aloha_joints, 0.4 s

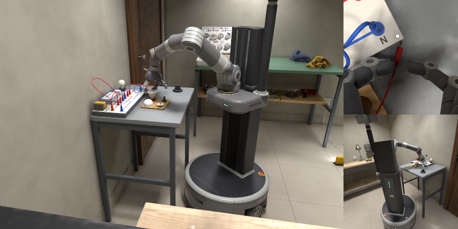R joints -12 53 -84 120 48 59 51, 349 -431 832, 1 -31 -95, -98 -20 5, 18, tips 0 -22 158, 30 119 162, 0 20 160, -30 125 157. Torso joints 608. Base. Camera 1254 1045 1396, -54 -74 -39, -80 59 -1
[-0.216, 0.923, -1.463, 2.094, 0.836, 1.023, 0.885, 0.12, 0.000, -0.022, 0.158, 0.030, 0.119, 0.162, 0.000, 0.020, 0.160, -0.030, 0.125, 0.157, 0.608, 0.000, 0.000, 0.000]

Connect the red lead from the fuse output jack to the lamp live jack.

[-0.202, 0.942, -1.430, 2.102, 0.880, 0.997, 0.884, 0.12, 0.000, -0.022, 0.158, 0.030, 0.124, 0.157, 0.000, 0.019, 0.160, -0.030, 0.124, 0.157, 0.608, 0.000, 0.000, 0.000]
